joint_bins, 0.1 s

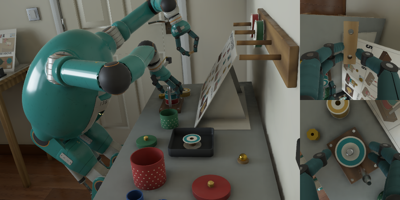R joints 112 61 -69 130 -101 67 -57, 433 -3 828, 21 42 -88, 90 -43 1, 71, tips 0 -45 145, 12 44 147, -12 43 147. L joints 140 90 -85 126 -85 82 71, 496 224 941, 38 -2 -92, 92 7 38, 18, tips 0 18 144, 12 -17 145, -12 -17 146. Torso joints 315. Base. Camera 735 -1157 1287, -30 88 -38, 95 27 -12

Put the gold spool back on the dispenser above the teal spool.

137 129 129 126 138 129 127 145 128 128 128 128 128 128 128 128 128 129 128 129 128 129 129 128 7 128 128 128 128 128 128 128 128 128 127 128 128 128
